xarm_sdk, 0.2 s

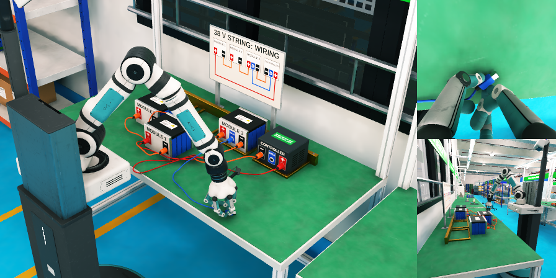R 367 -404 19, 11 -19 -98, -76 -64 4, 12, tips 0 -19 149, -20 6 93, 3 9 142, -9 11 146, -26 -8 108. Base. Camera -841 -1497 1394, 60 59 -54, 71 -71 1
arm.set_servo_cartesian([366.9, -403.9, 19.0, 177.4, -12.4, -49.4])
arm.set_gripper_position(65)
arm.move_thumb(0.0, -18.7, 148.6)
arm.move_index(-20.1, 6.5, 92.9)
arm.move_middle(3.3, 8.6, 142.0)
arm.move_ring(-9.1, 11.0, 145.9)
arm.move_little(-25.6, -8.1, 107.9)
base.move(0.0, 0.0, 0.0)

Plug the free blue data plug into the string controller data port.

arm.set_servo_cartesian([368.7, -402.9, 18.4, 170.2, -12.0, -47.8])
arm.set_gripper_position(0)
arm.move_thumb(0.0, -4.0, 142.0)
arm.move_index(-20.2, 6.5, 92.9)
arm.move_middle(-1.7, -2.3, 134.4)
arm.move_ring(-6.0, 5.5, 142.8)
arm.move_little(-25.5, -8.1, 108.4)
base.move(0.0, -0.2, 0.0)
